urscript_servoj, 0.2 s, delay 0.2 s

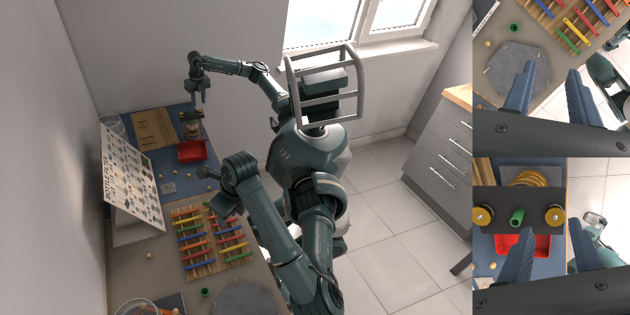R joints 101 72 -83 88 -87 108 78, 443 -453 215, 0 0 -100, -87 -49 0, 36. L joints 136 73 -90 120 -55 110 16, 303 287 340, 13 -11 -98, -65 -76 0, 32. Torso joints 331. Base. Camera 296 734 979, -2 -72 -69, -100 2 2
servoj([1.7591, 1.2512, -1.4425, 1.5371, -1.5205, 1.8771, 1.3570]) # right
rq_move(170) # right
servoj([2.3817, 1.2671, -1.5688, 2.0982, -0.9615, 1.9157, 0.2876]) # left
rq_move(180) # left
set_torso([0.331])
set_base([0.000, 0.000, 0.0000])

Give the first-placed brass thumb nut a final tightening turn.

servoj([1.7435, 1.2742, -1.4451, 1.5652, -1.5204, 1.8600, 1.3283]) # right
